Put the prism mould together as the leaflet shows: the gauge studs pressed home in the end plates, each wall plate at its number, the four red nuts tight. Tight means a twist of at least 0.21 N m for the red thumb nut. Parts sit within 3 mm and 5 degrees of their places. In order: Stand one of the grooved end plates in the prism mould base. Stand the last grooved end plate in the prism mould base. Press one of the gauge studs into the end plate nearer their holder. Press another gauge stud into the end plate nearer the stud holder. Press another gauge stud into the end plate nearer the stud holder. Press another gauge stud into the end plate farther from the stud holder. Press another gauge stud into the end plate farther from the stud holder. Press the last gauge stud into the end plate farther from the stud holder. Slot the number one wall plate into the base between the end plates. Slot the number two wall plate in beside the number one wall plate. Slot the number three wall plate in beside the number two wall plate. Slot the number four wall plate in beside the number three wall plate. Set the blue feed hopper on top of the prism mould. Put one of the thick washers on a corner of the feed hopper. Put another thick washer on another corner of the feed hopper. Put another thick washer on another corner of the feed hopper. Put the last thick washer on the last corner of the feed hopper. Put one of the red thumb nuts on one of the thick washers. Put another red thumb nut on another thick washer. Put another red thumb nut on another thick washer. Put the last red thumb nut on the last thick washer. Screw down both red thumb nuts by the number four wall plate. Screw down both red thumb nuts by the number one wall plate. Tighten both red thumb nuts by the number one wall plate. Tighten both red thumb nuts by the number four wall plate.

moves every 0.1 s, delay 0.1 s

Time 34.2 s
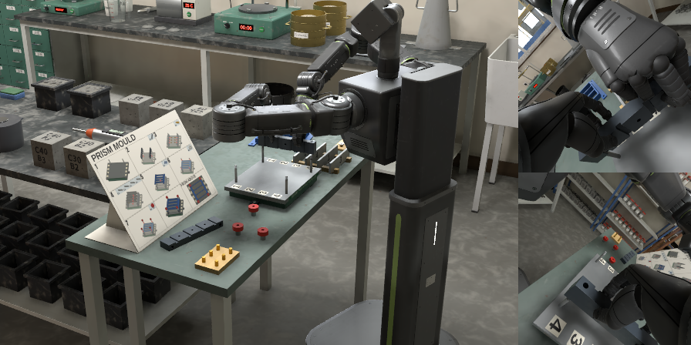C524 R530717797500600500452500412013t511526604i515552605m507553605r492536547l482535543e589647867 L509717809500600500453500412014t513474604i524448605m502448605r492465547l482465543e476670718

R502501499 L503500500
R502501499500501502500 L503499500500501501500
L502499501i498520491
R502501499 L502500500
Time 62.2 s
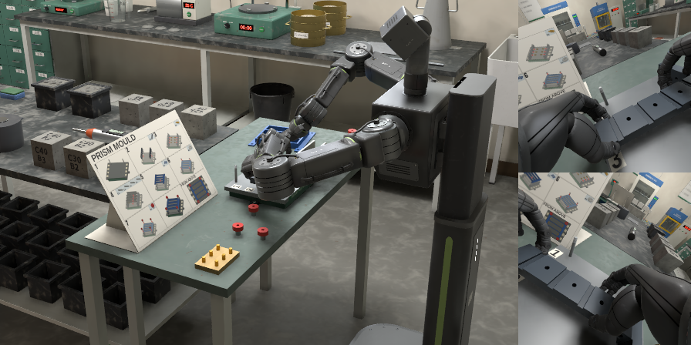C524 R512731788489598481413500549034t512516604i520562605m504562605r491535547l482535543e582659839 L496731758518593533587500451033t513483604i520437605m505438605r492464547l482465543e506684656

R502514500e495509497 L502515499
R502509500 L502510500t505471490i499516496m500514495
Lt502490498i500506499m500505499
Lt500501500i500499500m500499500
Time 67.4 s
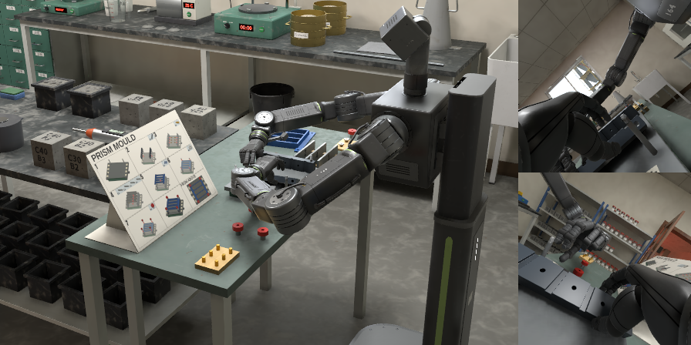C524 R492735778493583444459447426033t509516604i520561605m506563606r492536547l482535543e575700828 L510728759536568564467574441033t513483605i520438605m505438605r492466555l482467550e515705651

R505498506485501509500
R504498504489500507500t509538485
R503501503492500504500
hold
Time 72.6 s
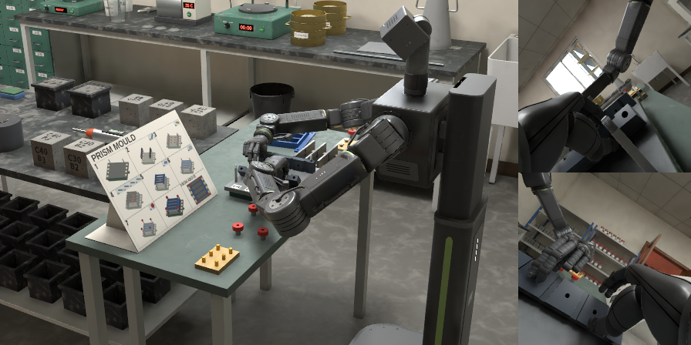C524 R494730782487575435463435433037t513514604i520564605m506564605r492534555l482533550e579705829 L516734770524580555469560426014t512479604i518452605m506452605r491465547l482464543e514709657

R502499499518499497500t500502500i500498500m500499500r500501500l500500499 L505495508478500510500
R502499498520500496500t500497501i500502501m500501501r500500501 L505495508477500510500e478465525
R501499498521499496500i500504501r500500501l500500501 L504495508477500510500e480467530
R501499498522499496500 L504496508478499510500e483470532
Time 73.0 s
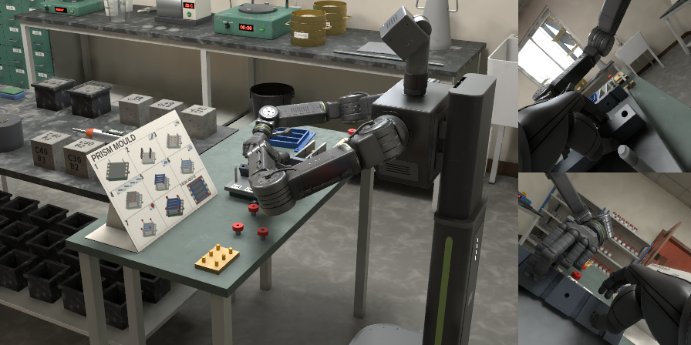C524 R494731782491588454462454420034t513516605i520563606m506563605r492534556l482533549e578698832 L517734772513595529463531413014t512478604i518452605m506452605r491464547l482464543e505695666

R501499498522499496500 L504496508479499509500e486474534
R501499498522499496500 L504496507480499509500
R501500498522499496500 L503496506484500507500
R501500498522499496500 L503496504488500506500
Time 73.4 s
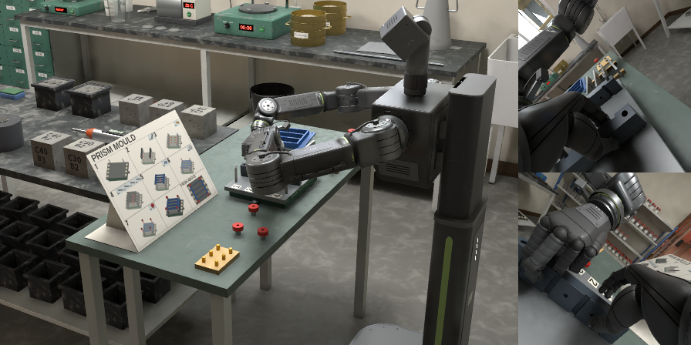C524 R494731782495596474461474412035t513515605i520563605m506564606r492534556l482533550e575691832 L517734773504600508461509408014t512478604i518452606m506451605r491464547l482464543e501689674

R502501498520499497500e487476493 L502496502
R502502499516500498500 Lt504464482i498520490m498518490r500499500
R502503500511500499500
R502503500507500499500t500505500i500497500m500497500
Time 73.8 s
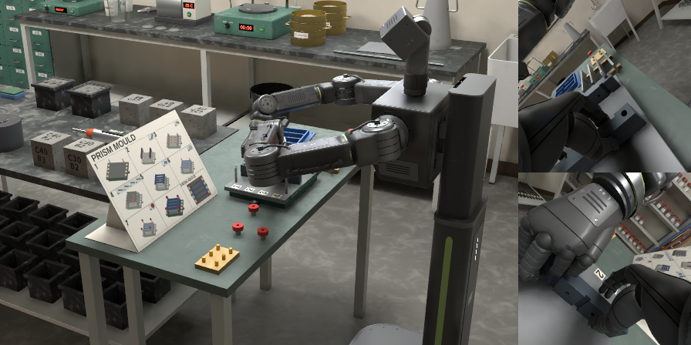C524 R494732783499600496461496408035t513515605i520563605m506564606r492534556l482533550e571682830 L517734774500600500461500408014t512478604i518452606m506451606r491464547l482464543e500685679

R502502500t500507500i500495500m500494500
R502502500t500507500i500495500
Rt500506500i500495500m500494500 L502497500499500500500
Rt500505500i500495500m500494500
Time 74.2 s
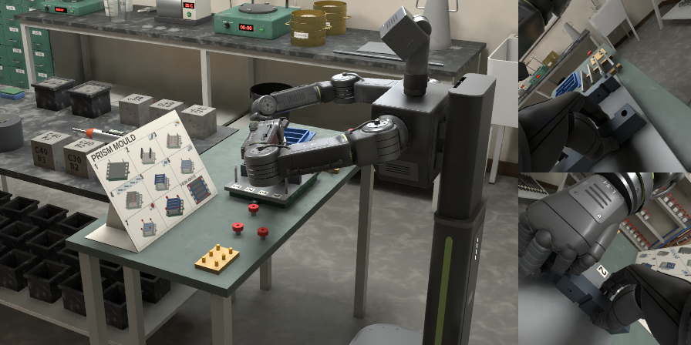C524 R494733783500600500461500408022t513523605i520558605m506557606r492534556l482533550e571682830 L517734774500600500461500408014t512478604i518452606m506451606r491464547l482464543e500685679

Rt500505500i500495500m500494500
Rt500501500i500495500m500494500
Rt500500499m500499499
Rt501517495i499494498m499493497r500500499l500500499
Rt503531487i498488495m499487493r500500497l500500498 L501497500
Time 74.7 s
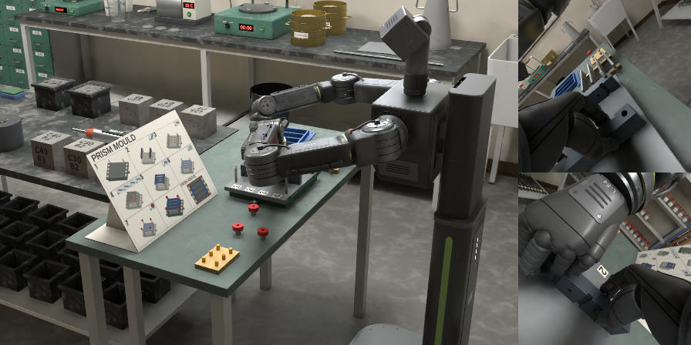C524 R494733783500600499461499408016t513524605i520553606m505553606r492534555l482533550e571682830 L518734774500600500461500408014t512478604i518452606m506451606r491464547l482464543e500685680

Rt505539479i498483492m499482490l501500498
Rt505537480i498482492m499482490l501501498
Rr500500498l501501498
R501496498r500500498 L500495498i498519491m498519489
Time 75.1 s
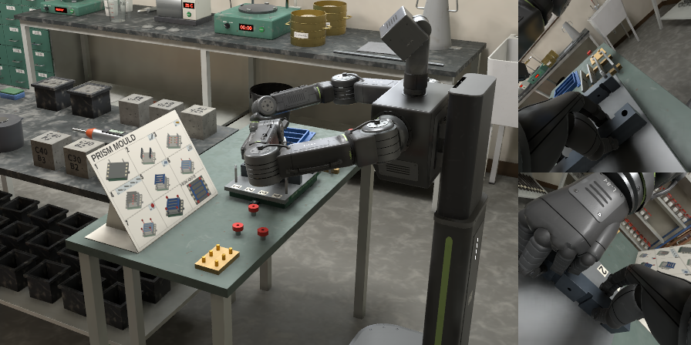C524 R494733783500600499461499408013t514526605i521552605m509552605r492534552l483533547e571682830 L518734774501600500461500408014t513478604i518451606m506451606r491464547l482464543e500685680

R501493496500501500500r500500498l500500498 L499492496500501501500
R499487493500502501500 L497486492501502501500
R497480489500504501500m496482491r500500498l500500498 L494480487501504501500
R495473486501505501500 L491475482501505501500m500518490
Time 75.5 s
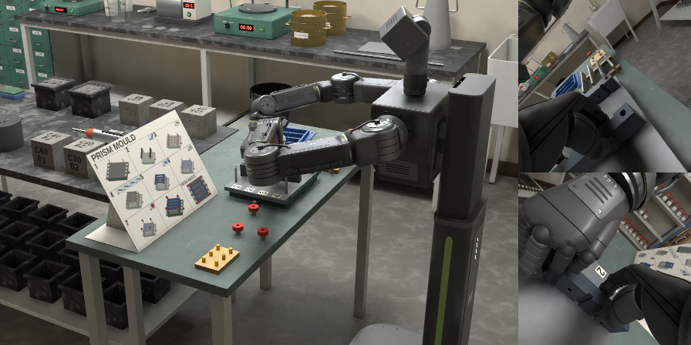C524 R493731781499600500459499409013t514526605i521553605m509553605r492534550l482534545e570681829 L517731772500600500459500409014t512478604i518451606m504451606r491464547l482464543e500684678

R493468483501505501500 L489471479500506501500
R493467481501505501500m495481490r500501498l500501499e491479491 L489470477500505501500
R492468480 L489470477500504501500
R492473480500502501500 L489475478t503464483m498519489e503489481
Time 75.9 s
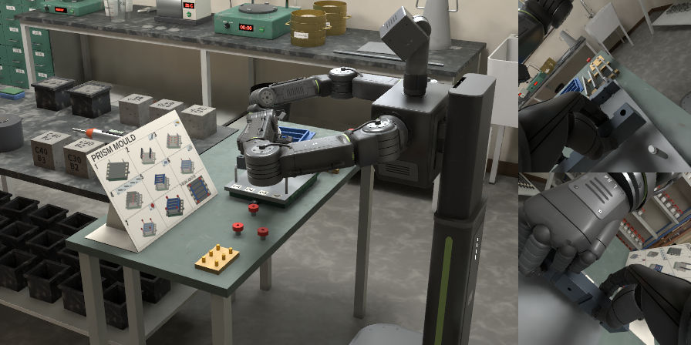C524 R490722776499600501453500411014t514526605i521553605m508553605r492534548l482534544e567675827 L513722765499600501454500411014t512477604i518451606m506451606r491464547l482464543e500681671

R492480481500501501500 L490481481e503490483
R493487484t505536480r499501499l500501499 L492488484
R495492487 L494493488
R498494491 L496496492
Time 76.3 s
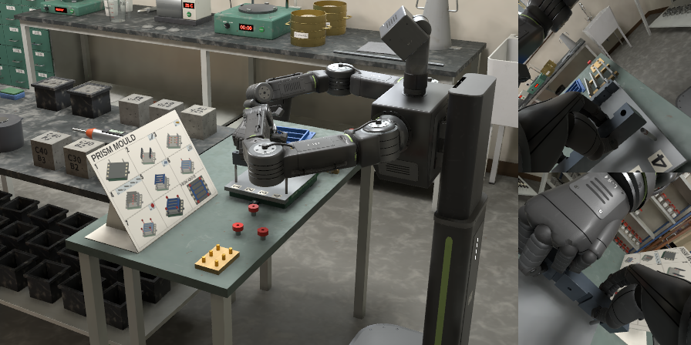C524 R487718770498600501453500412014t514526605i521553605m508553605r491535547l482535543e564672823 L510718759499600501453501412014t512478604i518451606m506451606r491464547l482464543e502678666

R500496495
hold
hold
hold
L501498500
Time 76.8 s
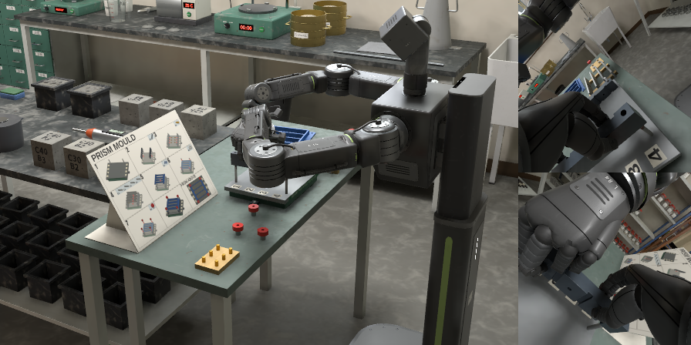C524 R486718769498600501453500412014t514526605i521553605m508553605r491535547l482535543e564672822 L509718758499600501453500412014t512478604i518451606m506451606r491464547l482464543e502678665

L501499500501501501500
R503497500501500501500 L501500500
R503497500502501502500 L501500500502501502500
L501500500m498520488
R502497499
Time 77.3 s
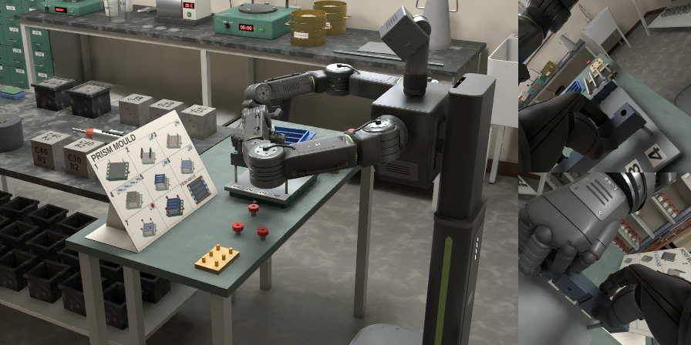C524 R486718770497600502452500412014t514526605i521553605m508553605r491535547l482535543e564671822 L509719758498600503452501412014t512478604i518451606m506451606r491464547l482464543e502679664

R502498499 L501500500
R502499499 L501500500m500519489
R503501500 L501502500
R503503500 L501504500
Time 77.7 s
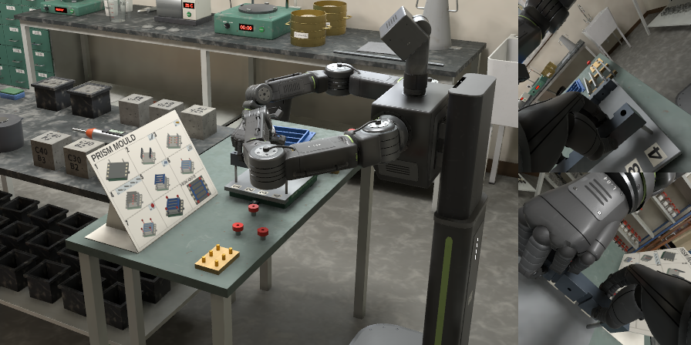C524 R486718769497600503452501412014t514526605i521553605m508553605r491535547l482535543e564672822 L509720758497600503452501412014t512478604i518451606m504451606r491464547l482464543e502679664

R503505500 L501506500m501518490
R503507500 L501507500
R503506499t506536480r500501500 L501506500
R503504499 L501505500
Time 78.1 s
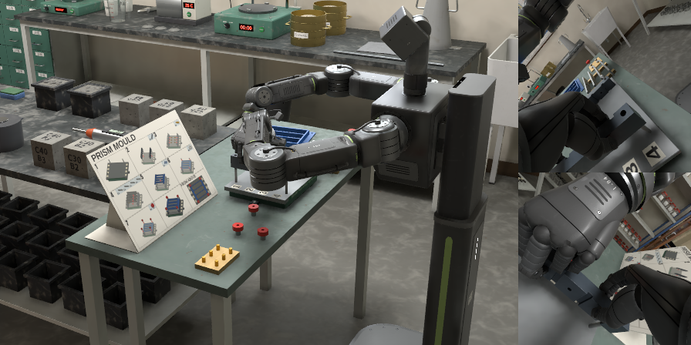C524 R486721770497600503452501412014t514526605i521553605m508553605r491535547l482535543e564673822 L509722758497600503452501412014t512477604i517451606m504451606r491464547l482464543e502681664

hold
hold
hold
hold
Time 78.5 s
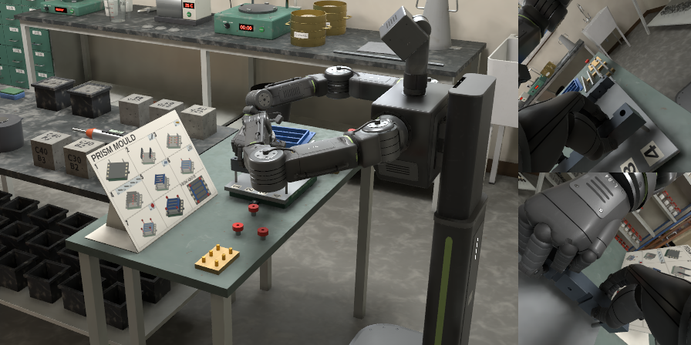C524 R486723770497600503452501412014t514526605i521553605m508553605r491536547l482535543e564674822 L509723758497600503452501412014t512477604i517451606m504451606r491464547l482464543e502681664

R502496500 L500499501
R502496500500499501500 L500499502500499501500
R502497500 Lt502464483m500519489
R502497500500499500500 L500499502
R502497500500499500500 L500498502500499500500
hold
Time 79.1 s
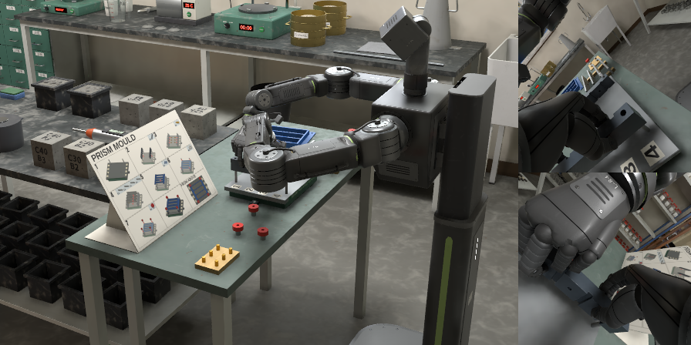C524 R486723770496600503453501412014t515526605i521553605m508553605r491536547l482535543e564674822 L509724758497600503452501412014t511478604i518451606m505451606r491464547l482464543e502681664

R503497499500501500500 L501499500500500500500
R503498498 L501499498500501501500m499520488
L501500499
R503498499
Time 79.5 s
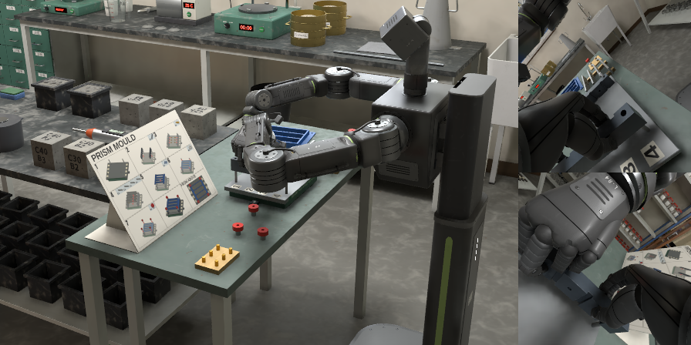C524 R486723770497600503452501412014t515526605i521553605m508553605r491536547l482535543e564674822 L509724758497600503452501412014t511477604i518451606m504451606r491464547l482464543e502681664

L501499500500500500500m500519489
hold
hold
hold
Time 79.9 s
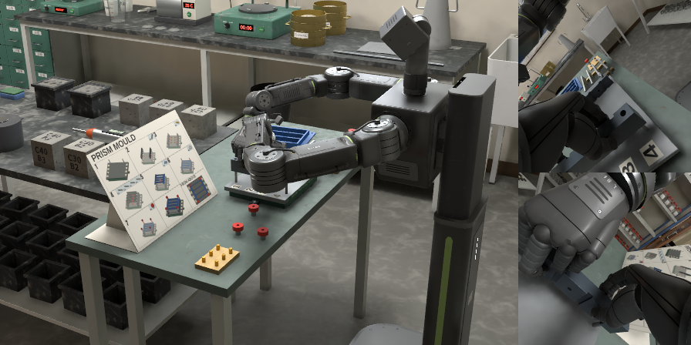C524 R486723770497600503452501412014t515526605i521553605m508553605r491536547l482535543e564674822 L509725758497600503452501412014t511477604i518451606m505451606r491464547l482464543e502682664

R502499499 L501500500
R502502499 L501503500
R503507499 L501508500
R503511499 L500512500
R503514499 L500516500
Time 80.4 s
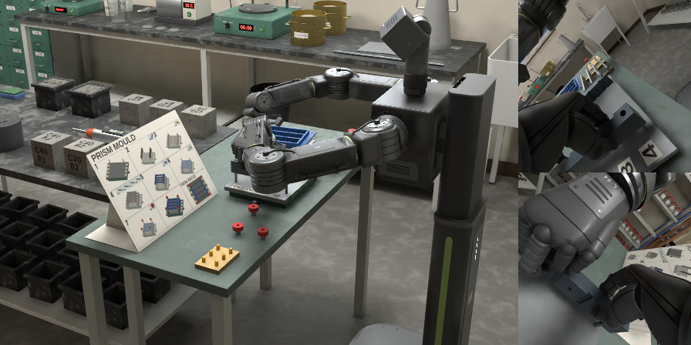C524 R486725770497600503452501412014t515526605i521553605m508553605r491536547l482535543e564676822 L509727758497600503452502412014t511477604i518451606m505451606r491464547l482464543e503683664

R502516499 L500517500
R502514499 L501516500
R502512499 L501512500
R503507499 L501508500
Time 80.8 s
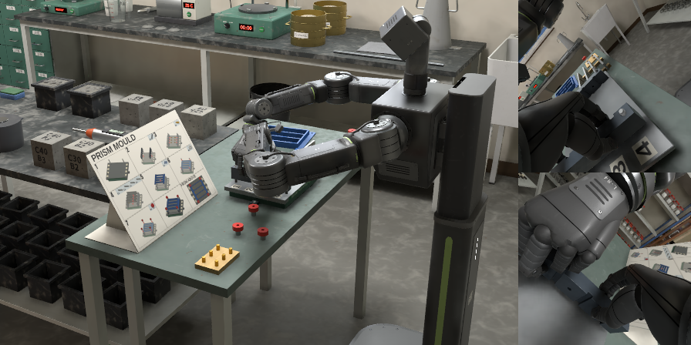C524 R486731770497600503452501412014t515526605i521553605m508553605r491536547l482535543e564679821 L509733758497600503452502412014t511477604i518451606m505451606r491464547l482464543e503686664

R503503499t505529487i497487495m497484492 L501504500t501472490i499516493m499515492
Rt501511497i499495499m498495498 Lt500490498i500505499m500506498
Rt500499500i500501500m500501500 L500499501t500501500i500499500m502500500
Rt500499500i500501500 Li500499500m504499500
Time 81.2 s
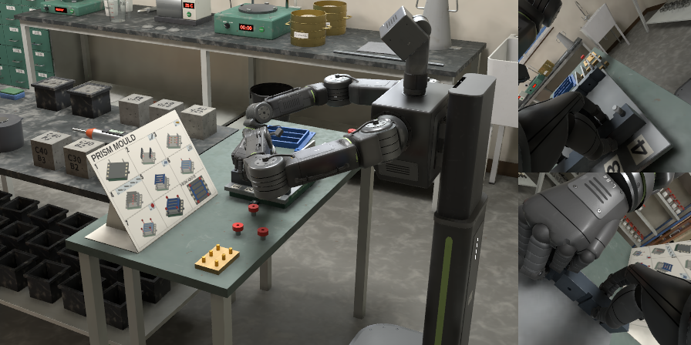C524 R486733770496600503452501412015t514525605i521553605m508553606r491536547l482535543e564680821 L509735758497600503452501412016t511479605i518450606m502451606r491464547l482464543e503686664

Rt500499500i500502500m501502500 Lt500501499i500498499m501498499
Rt501499500i500502500m500502500 Lt500502499m500498499
Rt500495499i500505499m500505499r500499501l500499501 Lt500504499i500493499m500493499r500501501l500501501
R501500500t499490499i499509500m498508500r500500503 Lt501508500i501488500m500488500r500500503
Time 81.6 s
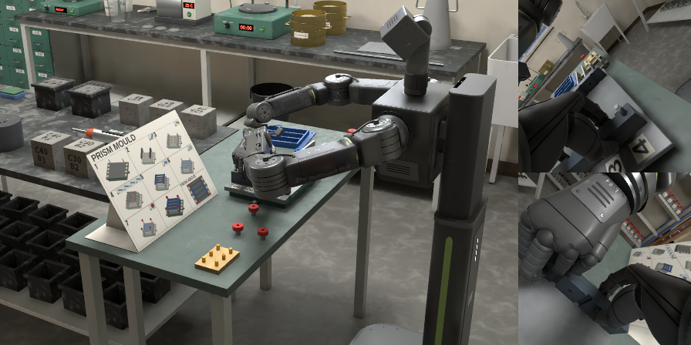C524 R487733769496600503452501412020t514523605i522556605m508556606r491536547l482535543e564680821 L509734758497600503452501412021t511481604i518448605m505448606r491464547l482464543e503686664

Rt499493499i499506500r500498505l500499503 Lt501504501m500490500r500501504l500501503
Rt499497500m498504500r500499503l501498504 Lt501501501i502495500m501495500l501502505
Ri499500500r500498503l501499505 Lr500502504
Rr500499503 Lt501498500r500501504l500500502
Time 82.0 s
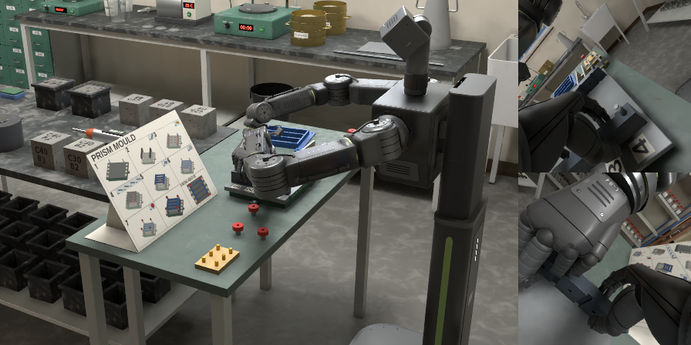C524 R486733769496600503452501412035t513515604i521563605m506563605r491534551l482533546e564680821 L509734758497600503452501412036t512486604i519437605m505437606r491465551l482467547e503686664

Rm499500500l500500503 Lr500501503l500500502
Rr500500502
Lr500500501
Rr500500501
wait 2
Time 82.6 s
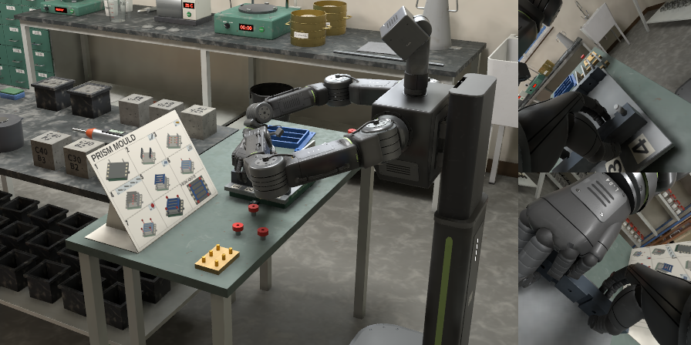C524 R486733769496600503452501412034t513516604i520562605m505563605r492533555l482533550e564680821 L509734758497600503452501412034t513484604i520438605m506437606r491466555l482467550e503686664

Rt499500500
L501500498
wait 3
L501499500
hold
hold
R502492500e499492500 L501493500
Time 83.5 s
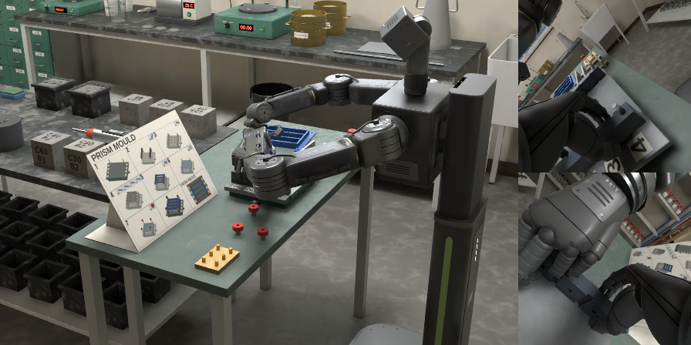C524 R486733769496600503452501412034t512516604i520562605m505563605r492533555l482533550e564680821 L508735758497600503452501412034t513484604i520438605m506437606r491466555l482467550e503686664

R502483500e499489501 L500487499500499500500e499492499
R501471501e500485501 L496477495500495500500
R501463500e500482501 L490470489500491500500
R501464500 L482469480500485500500
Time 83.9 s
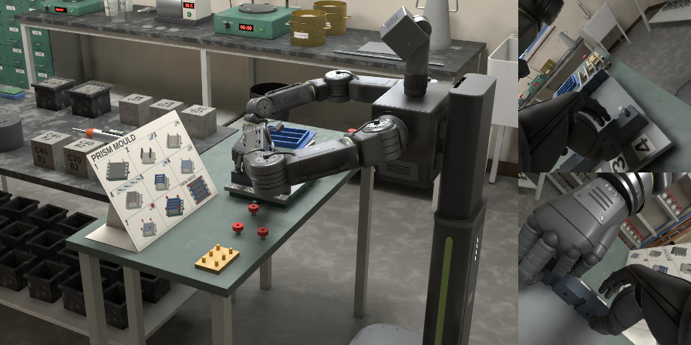C524 R486726769496600503452501412034t512516604i520562605m505563605r492533555l482533550e564675822 L507728756497600503456501410034t513484604i520438605m506437606r491466555l482467550e503682661

R502471500 L475474472500480499500
R501481500 L467481466500477499500
L463489462500475499500
R501496501 L461495460500475499500
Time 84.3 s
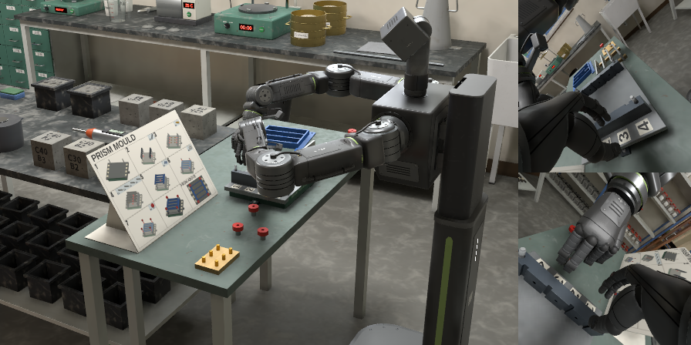C524 R487718769496600503452501412034t512516604i520562605m505563605r492533555l482533550e564672822 L497721746497600503479502402034t513484604i520438605m506437606r491466555l482467550e508679650

L461498459499474499500e518492469
L460499459499474499500
L460499459499474500500
L460499459500475500500
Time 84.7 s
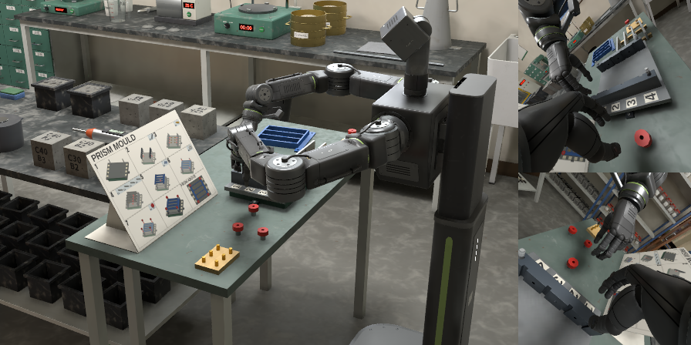C524 R486718769496600503452501412034t512516604i520562605m505563605r492533555l482533550e564672822 L483721732498600502509502400034t513484604i520438605m506437606r491466555l482467550e514677640

L460500459499475500500
L460501459499474499500
R502499500 L460503459499474500500
L461506459500474500500
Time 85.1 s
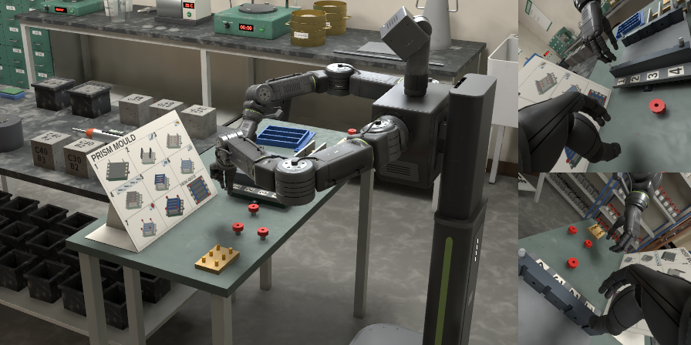C524 R486718769496600503452501412034t512516604i520562605m505563605r492533555l482533550e564672822 L469722718499600501537501407034t513484604i520438605m506437606r491466555l482467550e519676634

L462509460500474500500
L463511461500475500500
L465511464499477500500
L472509471499481500500
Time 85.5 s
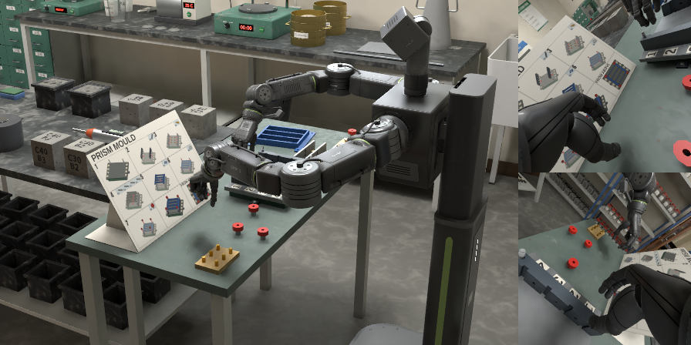C524 R487718769496600503452501412034t512516604i520562605m505563605r492533555l482533550e564672822 L456725705500600501562501422034t513484604i520438605m506437606r491466555l482467550e521677632

L480507479499486500500
L489504488
L495501495500496500500
hold
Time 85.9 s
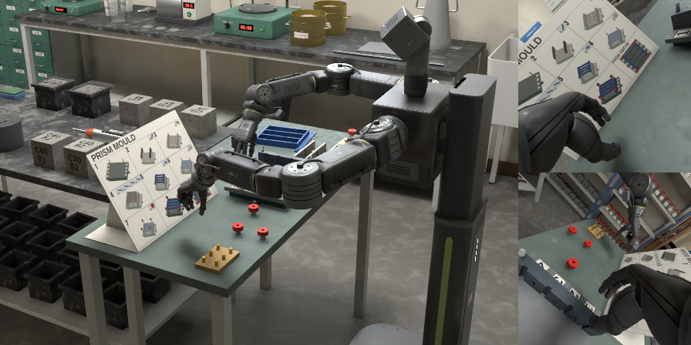C524 R487718769496600503452501412034t512516604i520562605m505563605r492533555l482533550e564672822 L451727699500600500571500430034t513484604i520438605m506437606r491466555l482467550e521677632

hold
hold
hold
B499505500
B498513500
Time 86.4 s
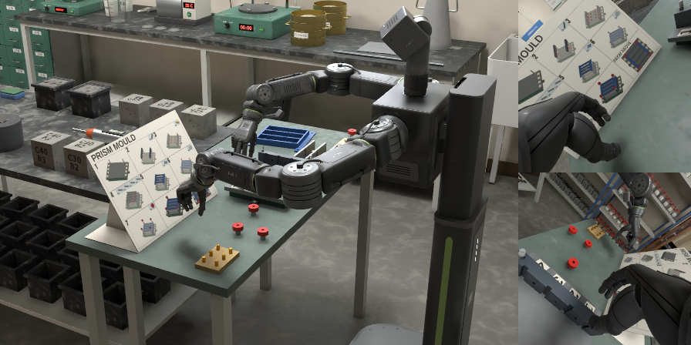C524 R486718769496600503452501412034t512516604i520562605m505563605r492533555l482533550e564672822 L451727699500600500572500430034t513484604i520438605m506437606r491466555l482467550e521677631

B496522500
B494530500
B492539500
B491546500
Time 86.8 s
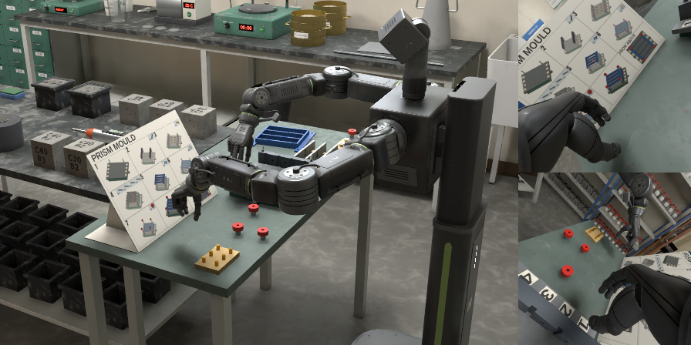C524 R483718757496600503452501412034t512516604i520562605m505563605r492533555l482533550e560671810 L447727687500600500572500430034t513484604i520438605m506437606r491466555l482467550e517677619

B490552500
L501500499 B489556500
B489559500
B488561500
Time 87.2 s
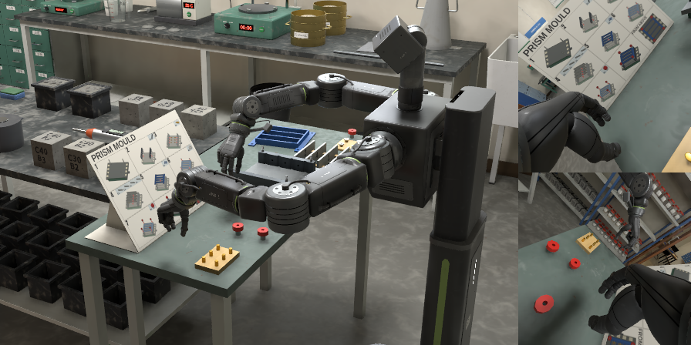C524 R475718734496600503452501412034t512516604i520562605m505563605r492533555l482533550e552671787 L439727664500600500572500430034t513484604i520438605m506437606r491466555l482467550e510677596

B488562500
B488561500
B489559500
B490555500
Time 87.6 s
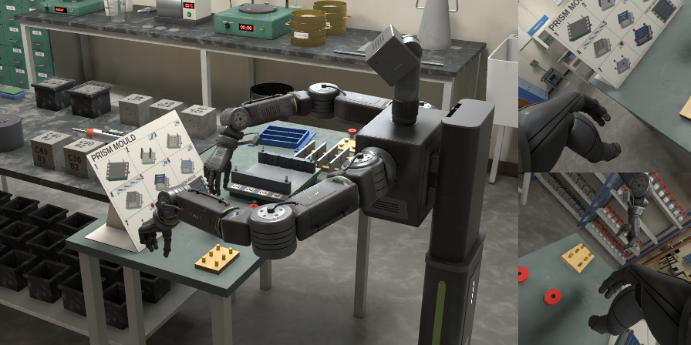C524 R466718708496600503452501412034t512516604i520562605m505563605r492533555l482533550e544672761 L431727638500600500572500430034t513484604i520438605m506437606r491466555l482467550e501677571

B491550500
B491544500
B493537500
B495528500
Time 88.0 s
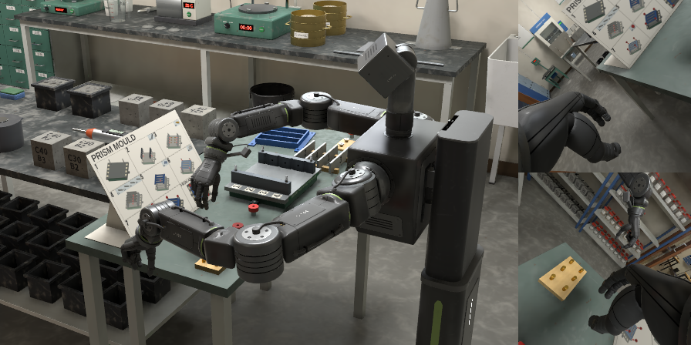C524 R460718689497600503452501412034t512516604i520562605m505563605r492533555l482533550e538672743 L424727620500600500572500430034t513484604i520438605m506437606r491466555l482467550e495677552

B496520500
B497511500
hold
R502499501
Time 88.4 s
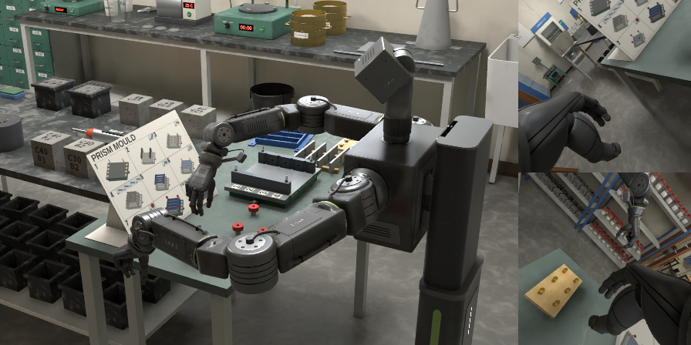C524 R459718684496600503452501412034t512516604i520562605m505563605r492533555l482533550e536672737 L423727614500600500572500430034t513484604i520438605m506437606r491466555l482467550e493677547

hold
hold
hold
hold
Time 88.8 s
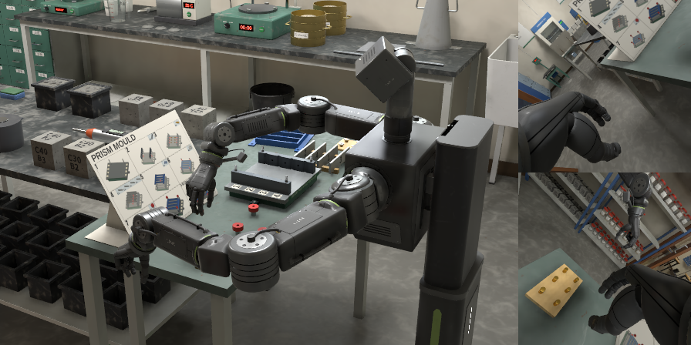C524 R458718684497600503452501412034t512516604i520562605m505563605r492533555l482533550e536672737 L423727614500600500572500430034t513484604i520438605m506437606r491466555l482467550e493677547

hold
hold
Rt500499500i500502500m500499500
Rt500494501i499508502m499492497
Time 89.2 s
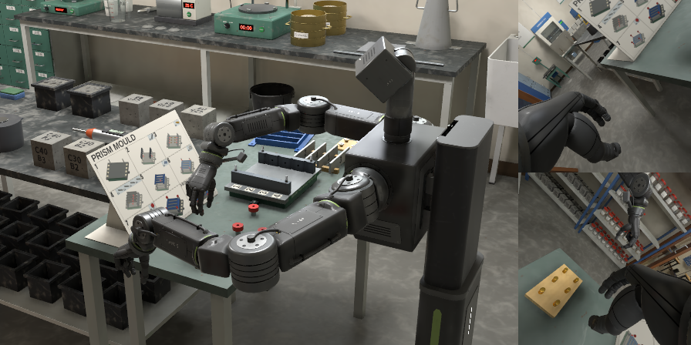C524 R459718684496600503452501412034t512516604i520563605m505563605r492533555l482533550e536672737 L423727615500600500572500430034t513484604i520438605m506437606r491466555l482467550e493677547

Rt500485501i496517501m499479482
Rt500478499i495520499m500475466
Rt500480498i495518497m501483466
Ri496510498m501495479
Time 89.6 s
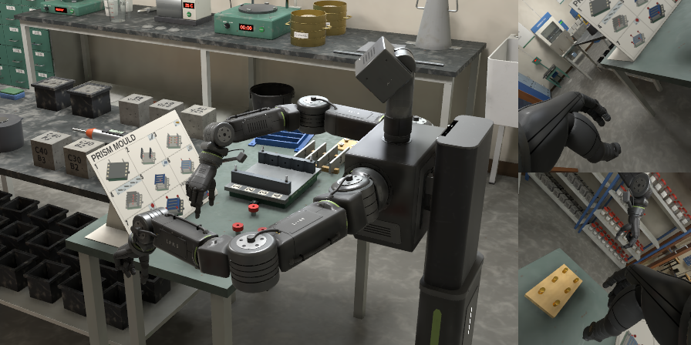C524 R459718684496600503452501412053t512495605i515585605m505537573r492533555l482533550e536672737 L423727614500600500572500430034t513484604i520438605m506437606r491466555l482467550e493677547

Rm500499492
Rm500500496
Rm500500496
R502500499501500501500t500505501i500491499
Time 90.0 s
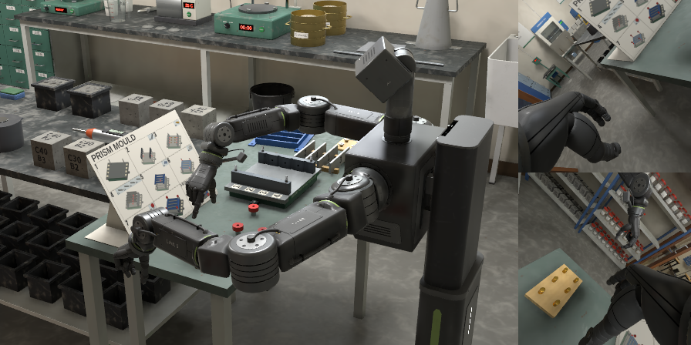C524 R459718684496600503452501412060t512490603i513588604m505536564r492533555l482533550e536672737 L423727614500600500572500430034t513484604i520438605m506437606r491466555l482467550e493677547

R503503496502501503500t501509500i500485492m500500499
R505506491505503507500t500511496i500485488
R507511485508505511500t500513489i500489489
R509515480510506514500t500511487i501490494
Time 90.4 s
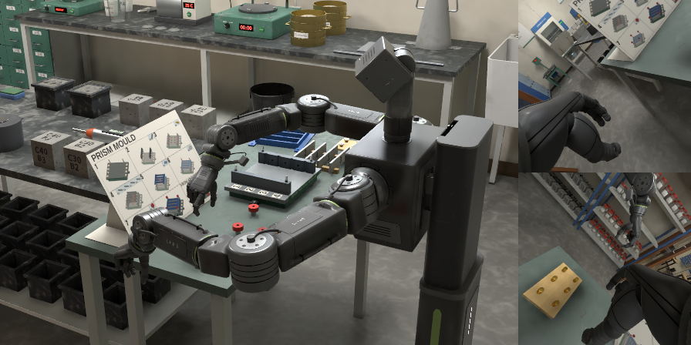C524 R459720682490599508449502414037t513503600i513570593m505536562r492533555l482533550e537670738 L423727615500600500572500430034t513484604i520438605m506437606r491466555l482467550e493677547

R510517476512506517500t500510490i501490498
R511519473513506518500t501510495i501490499
R512520472513506518500t501510499i501495500
R512520473513506518500t501510500i500495500e488497481
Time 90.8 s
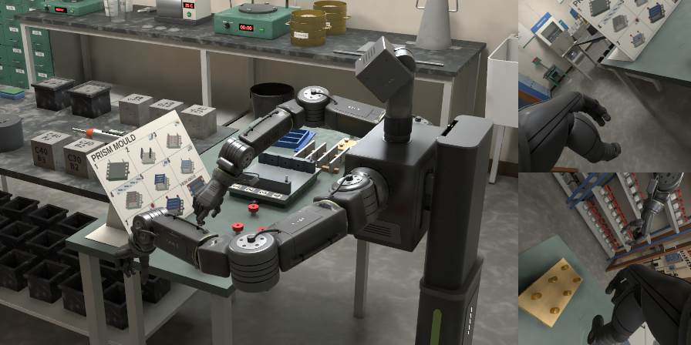C524 R461726676475594522443504418020t513514590i514559591m505536562r492533555l482533550e536665737 L423727614500600500572500430034t513484604i520438605m506437606r491466555l482467550e493677547

R511520473513506519500t500502499i501496498m500500499l500500499e486509479
R510520473513507520500t500496500i500498500m500501500l501500500e485517477
R510520473513507520500t500499500
R509519474512507519500t501503500m500500501
